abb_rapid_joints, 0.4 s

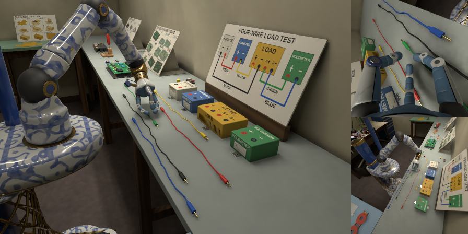R joints -39 47 -1 96 -38 79 -29, 445 102 37, -2 -80 -60, 1 60 -80, 25, tips 0 -26 147, 15 9 147, -15 9 147. Torso joints 514. Base. Camera 137 -855 474, 36 83 -43, 92 -40 0
MoveAbsJ [-38.6,47.2,-1.1,96.2,-38.3,79.2,-28.6], vmax, fine, tool0;
g_MoveTo 25.4;
Set_thumb [0.0,-26.5,146.8];
Set_index [15.3,9.0,147.0];
Set_middle [-15.4,9.0,147.1];
Set_torso [513.7];
Set_base [0.0,0.0,0.0];

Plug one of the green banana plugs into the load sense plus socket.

MoveAbsJ [-36.2,45.6,-2.8,103.9,-41.4,72.4,-27.0], vmax, fine, tool0;
g_MoveTo 25.0;
Set_thumb [0.0,-26.3,146.7];
Set_index [15.1,8.8,147.0];
Set_middle [-15.1,8.8,147.0];
Set_base [-0.2,0.0,0.0];
